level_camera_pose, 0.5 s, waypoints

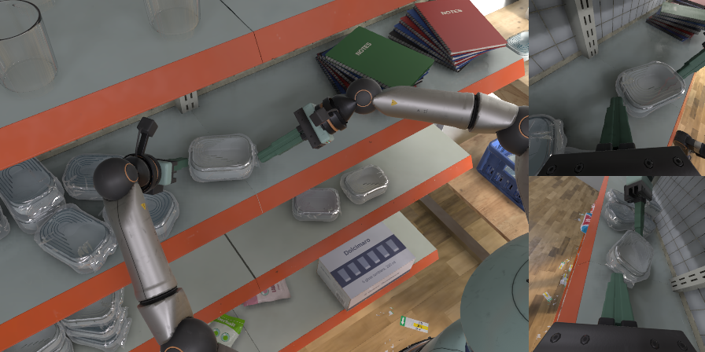R 2 776 667, -81 56 -16, -45 -42 79, 0. L -164 772 645, 30 65 70, 95 -14 -28, 0. Camera 1847, 0 78 62, 100 0 0
R501694417419556484455458579000 L459693411530565570595486472000

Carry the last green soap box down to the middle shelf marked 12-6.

R510689403418555481453457577000 L473688399531565570595485471001
